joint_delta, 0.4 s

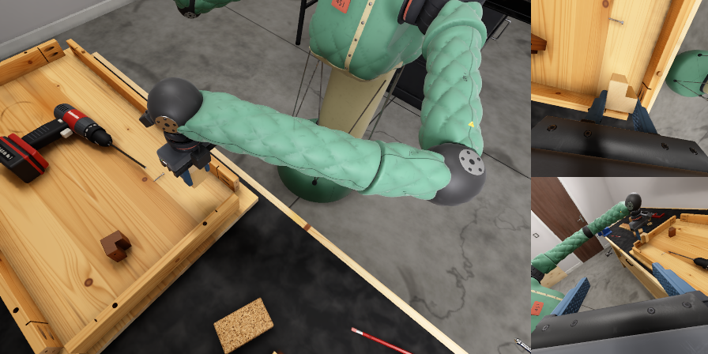R joints 32 53 13 127 -65 82 -4, 565 -337 369, 29 89 -36, 91 -38 -18, 110. L joints 86 28 -75 88 -94 101 -29, 857 62 142, 0 -2 -100, -100 -3 0, 41. Torso joints 591. Camera 1017 389 689, -40 -32 -86, -67 74 3

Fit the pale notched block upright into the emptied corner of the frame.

L502515499515512508325460
